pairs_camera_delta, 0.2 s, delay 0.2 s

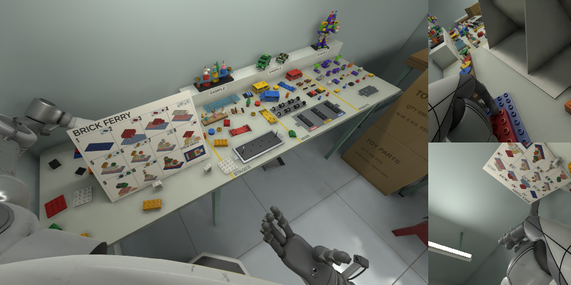R 164 163 339, -26 -72 -65, -75 -28 60, 104, tips 9 -10 133, 25 112 135, 7 113 135, -11 113 131. L -522 8 851, 4 71 70, -95 25 -20, 31, tips 14 -17 120, 18 -79 121, 7 -49 68, -11 -46 60. Base. Camera 702, -1 -61 -79

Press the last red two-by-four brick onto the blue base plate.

R: position x=-5 y=-5 z=+4 rotation rx=-0.4 ry=+0.2 rz=-0.1 thumb thumb_x=+0 thumb_y=+0 thumb_z=+0 index index_x=+0 index_y=+0 index_z=+0 middle middle_x=+0 middle_y=+0 middle_z=+0 ring ring_x=+0 ring_y=+0 ring_z=+0 | L: position x=-4 y=+0 z=+9 rotation rx=-0.5 ry=+0.0 rz=+0.0 grip=-15 thumb thumb_x=+1 thumb_y=-8 thumb_z=+2 index index_x=+0 index_y=+7 index_z=+1 middle middle_x=+0 middle_y=+0 middle_z=+0 ring ring_x=+0 ring_y=+0 ring_z=+0 | base forward=+0 left=+0 turn_left=+0.0
